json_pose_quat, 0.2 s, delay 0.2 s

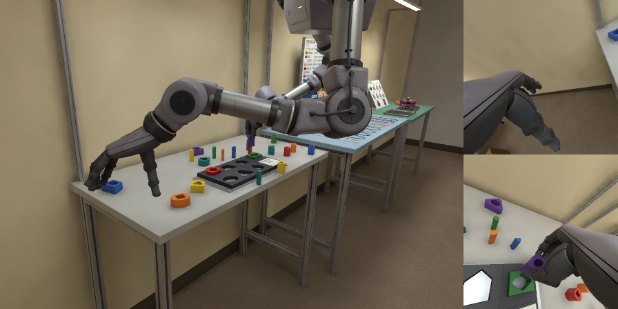R 129 -449 972, 0 0 -100, 25 -97 0, 27, tips 15 25 124, 22 67 125, 5 67 125, -12 43 56, -28 39 51. L 492 357 1074, 12 3 -99, -98 18 -11, 96, tips 15 12 123, 26 -105 124, 5 -106 125, -16 -106 122, -40 -102 103. Base. Camera 329 972 1340, -7 -95 -31, -100 7 2
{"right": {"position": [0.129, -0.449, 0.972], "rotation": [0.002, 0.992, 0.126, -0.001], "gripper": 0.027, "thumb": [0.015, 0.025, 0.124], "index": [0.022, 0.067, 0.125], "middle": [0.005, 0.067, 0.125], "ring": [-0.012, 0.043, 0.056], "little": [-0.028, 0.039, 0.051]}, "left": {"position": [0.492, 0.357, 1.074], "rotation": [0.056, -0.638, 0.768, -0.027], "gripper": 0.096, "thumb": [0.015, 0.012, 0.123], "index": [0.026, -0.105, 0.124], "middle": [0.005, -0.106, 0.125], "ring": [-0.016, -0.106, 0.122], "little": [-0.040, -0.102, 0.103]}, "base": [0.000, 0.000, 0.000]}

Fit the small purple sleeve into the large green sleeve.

{"right": {"position": [0.114, -0.433, 0.946], "rotation": [0.002, 0.995, 0.100, -0.001], "gripper": 0.012, "thumb": [0.018, 0.055, 0.114], "index": [0.021, 0.051, 0.120], "middle": [0.005, 0.053, 0.120], "little": [-0.027, 0.040, 0.051]}, "left": {"position": [0.493, 0.357, 1.074]}}
